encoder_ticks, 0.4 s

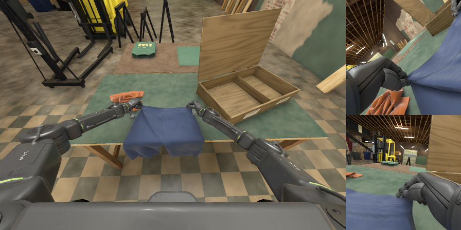R joints 41 27 -62 64 -2 -6 95, 668 -101 85, 35 60 -72, 93 -11 36, 0, tips 14 49 101, 20 38 104, 4 31 100, -8 36 47, -18 35 43. L joints 58 42 -88 65 7 -1 69, 669 223 86, 38 -18 -91, -82 39 -42, 0, tips 14 -34 105, 18 -44 106, 3 -42 107, -10 -38 102, -23 -39 92. Torso joints 800. Base. Head 0 52. Camera 134 1 683, 61 0 -79, 0 -100 0
2518,2361,1342,2774,2023,1976,3124,0,14,49,101,20,38,104,4,31,100,-8,36,47,-18,35,43,2708,2522,1047,2788,2125,2035,2834,0,14,-34,105,18,-44,106,3,-42,107,-10,-38,102,-23,-39,92,800,0,0,2048,2049,2639

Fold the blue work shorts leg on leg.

2514,2367,1345,2788,2021,1971,3123,0,20,81,74,12,18,92,2,19,90,-8,36,47,-18,34,43,2704,2530,1055,2802,2122,2029,2832,0,21,-79,70,15,-16,90,5,-25,96,-10,-38,102,-23,-40,92,800,23,0,2048,2049,2639
